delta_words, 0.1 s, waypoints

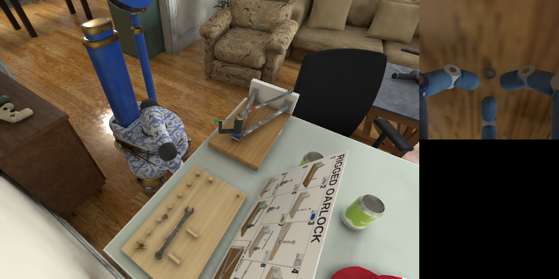R -100 1384 656, 0 100 1, 87 0 49, 26, tips 0 -21 133, 18 11 132, -18 10 132. Base. Camera 1407, 1 74 67, 100 -2 0

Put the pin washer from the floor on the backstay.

R down 22 close 1t500500499i500500500m500500500 B500500500
